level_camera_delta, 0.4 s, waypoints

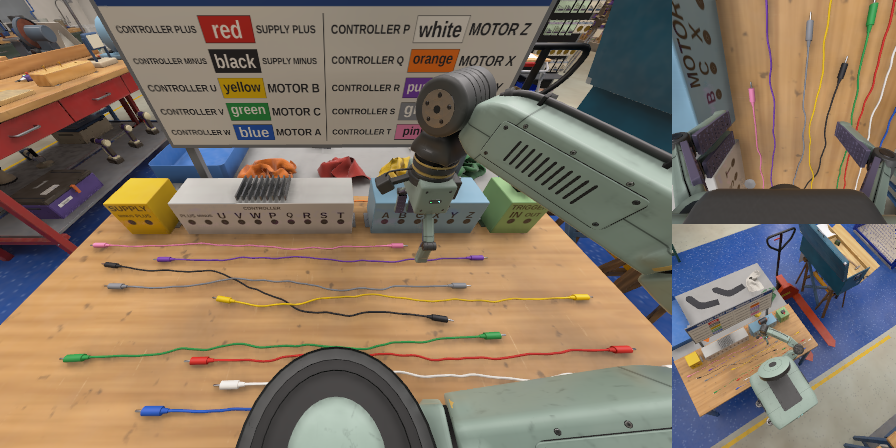R 153 341 300, 3 100 0, 0 0 -100, 120. Base. Head 0 46. Camera 477, 0 72 69, 100 0 0

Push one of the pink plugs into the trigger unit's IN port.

R498518545503498501457 B500500500 E501500
